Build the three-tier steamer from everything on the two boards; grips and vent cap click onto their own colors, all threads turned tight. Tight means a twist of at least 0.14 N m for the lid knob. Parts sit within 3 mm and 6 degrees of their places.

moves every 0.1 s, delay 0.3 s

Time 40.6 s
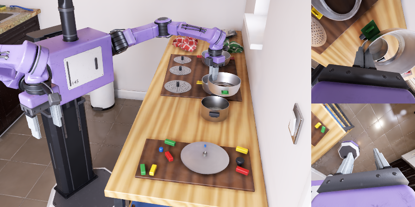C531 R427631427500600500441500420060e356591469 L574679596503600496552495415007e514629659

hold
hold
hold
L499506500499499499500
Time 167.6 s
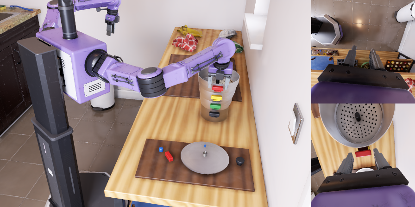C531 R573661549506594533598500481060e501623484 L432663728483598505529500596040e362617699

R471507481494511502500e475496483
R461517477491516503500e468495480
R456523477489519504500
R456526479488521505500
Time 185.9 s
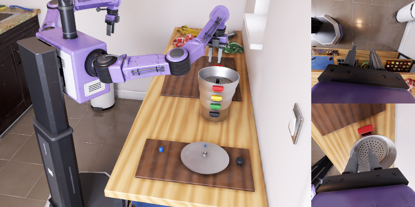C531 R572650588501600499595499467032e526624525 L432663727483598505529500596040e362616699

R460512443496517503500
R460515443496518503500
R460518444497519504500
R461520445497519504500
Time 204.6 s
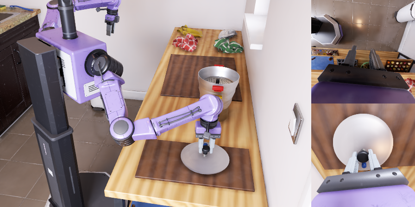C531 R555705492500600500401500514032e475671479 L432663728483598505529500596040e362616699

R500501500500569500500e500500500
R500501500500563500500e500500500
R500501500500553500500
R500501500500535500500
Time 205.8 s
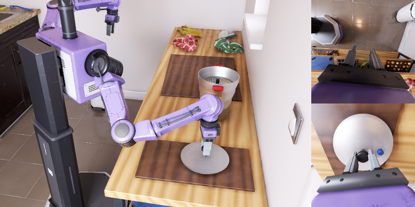C531 R555705492500600500499500600032e475675482 L432663727483598505529500596040e362616699

R500499500500498500500
R500499500500485500500
R500500500500469500500
R500500500500453500500
R500500500500443500500
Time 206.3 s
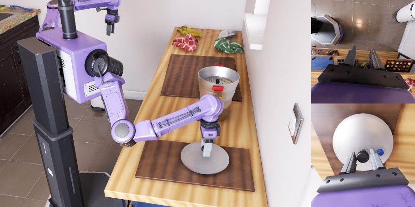C531 R555706492500600500498500600043e475676482 L432663728483598505529500596040e362616699

R500500500500437500500
R500500500500435500500
R500499500500434500500
R500500500500434500500
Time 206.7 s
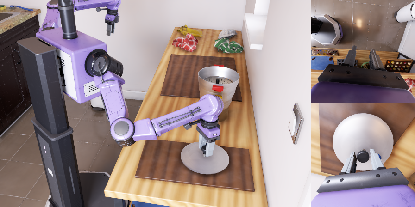C531 R555706492500600500445500584043e475670479 L432663728483598505529500596040e362616699

R500499500500434500500
R500500500500435500500
R500500500500435500500
R500500500500434500500
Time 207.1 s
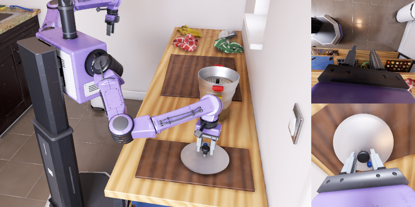C531 R555706492500600499402500520043e474663475 L432663727483598505529500596040e362616699

R500500500500434500500
R499500500500434501500
R500499500500435500500
R500499500500435500500
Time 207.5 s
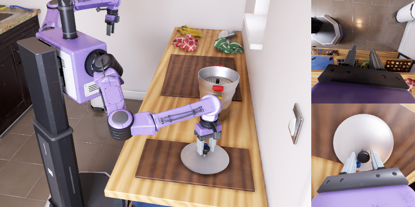C531 R555706492500600499416500445043e474657473 L432663728483598505529500596040e362616699

R500500500501434500500
R500500500500434501500
R500500500500434501500
R500500500500434500500
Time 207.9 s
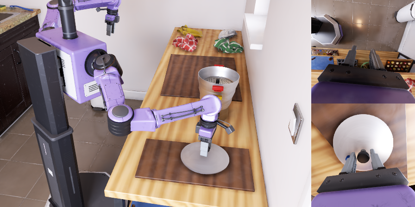C531 R555705492500600499469499405043e474652471 L432663728483598505529500596040e362616699

R500500500501434500500
R500500500501434500500
R500499500500435500500
R500500500500435500500
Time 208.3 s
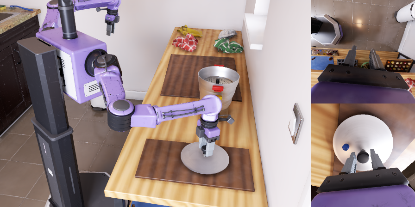C531 R555706492500600499546499411043e474646470 L432663728483598505529500596040e362616699

R500500500500434500500
R499500500500435501500
R500499500500441500500
R500500500500450500500
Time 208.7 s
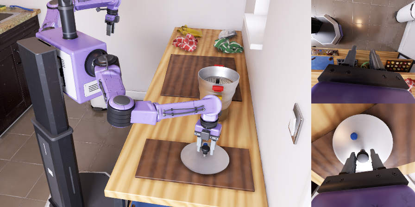C531 R555705492500600500598500478043e475641470 L432663727483598505529500596040e362616699

R500500500500467500500
R500500500500483500500
hold
R500500500500499500460
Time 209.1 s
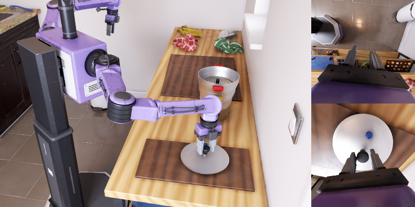C531 R555705492500600500592500539043e475638470 L432663728483598505529500596040e362616699

R500500500500500500460
R500500500500500500468
hold
R500500500500503500500
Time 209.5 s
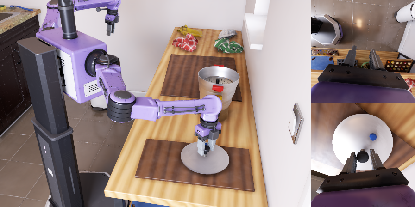C531 R555706492500600500585500552033e475637470 L432663727483598505529500596040e362616699

R500500500500516500500
R500500500500532500500
R500501500500549500500
R500501500500559500500
R500502500500565500500
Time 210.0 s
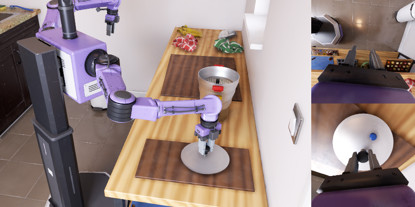C531 R555706492500600500590500544032e475638470 L432663727483598505529500596040e362616699

R500502500500567500500
R500502500500568500500
R500502500500568500500
R500502500500568500500
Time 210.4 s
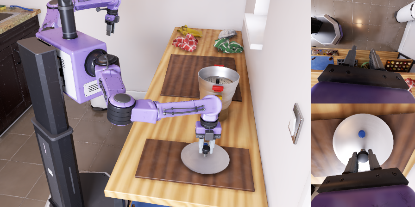C531 R555706492500600500597500477032e475642470 L432663728483598505529500596040e362616699

R500502500500568499500
R500502500500568499500
R500502500500568500500
R500502500500568500500
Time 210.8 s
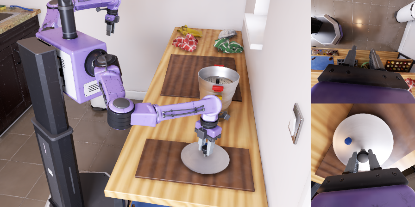C531 R555706492500600500559500419032e474646470 L432663728483598505529500596040e362616699

R500502500500568500500
R500502500500567500500
R500502500500567500500
R500502499500568500500
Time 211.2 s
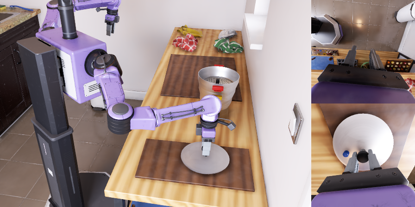C531 R555706492500600500482500402032e474651471 L432663728483598505529500596040e362616699

R500502499500568500500
R500502500500568500500
R500502500500568500500
R500502500500568500500
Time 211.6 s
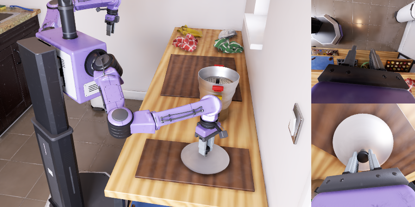C531 R555706492500600500412500453032e473659473 L432663728483598505529500596040e362616699

R500502500500568500500
R500502500500568500500
R500502500500568500500
R500502500500568500500
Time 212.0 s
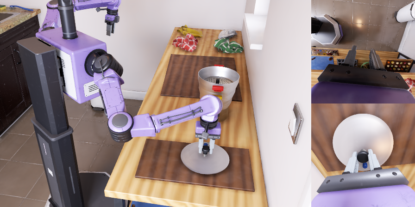C531 R555706492500600500405500531032e474665476 L432663728483598505529500596040e362616699

R500502500500568500500
R500501500500568500500
R501501500500567500500
R501501500500561500500
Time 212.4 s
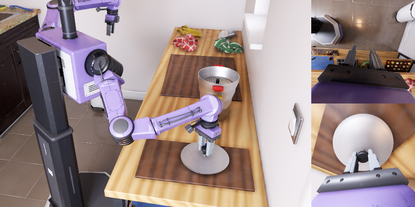C531 R555706492500600500448500585032e474670479 L432663727483598505529500596040e362616699

R501500501500552500500
R500500501500534500500
hold
R500500500
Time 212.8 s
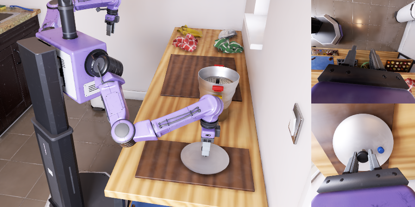C531 R555706492500600500524500597032e476676483 L432663728483598505529500596040e362616699

hold
hold
hold
R500500500499500500511
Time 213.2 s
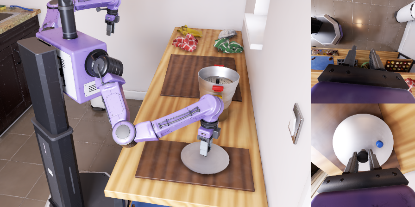C531 R555706492500600500551500586032e476678485 L432663727483598505529500596040e362616699

hold
hold
hold
R500500500500492500500
R500500500501477500500
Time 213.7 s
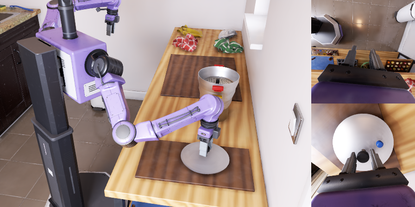C531 R555706492500600499551501586043e476678485 L432663727483598505529500596040e362616699

R500500500501460500500
R500500499500447500500
R499500500500439500500
R500500500500435500500
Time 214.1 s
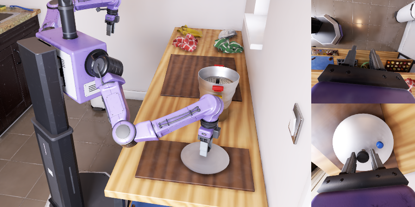C531 R555706492500600500543501590043e476678484 L432663728483598505529500596040e362616699

R500500500500434500500
R500500500500434500500
R500499500500434500500
R500499500500433500500
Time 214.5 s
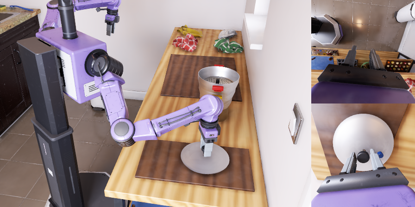C531 R555706492500600500477500597043e475673480 L432663727483598505529500596040e362616699

R500500500500433500500
R500500500500433500500
R500500500500434501500
R500500500500434500500
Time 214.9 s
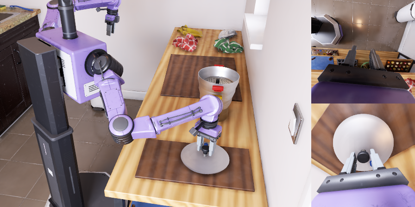C531 R555706492500600499410500543043e474664476 L432663727483598505529500596040e362616699

R500500500500434500500
R500500500500434500500
R500499500500434500500
R500499500500433501500
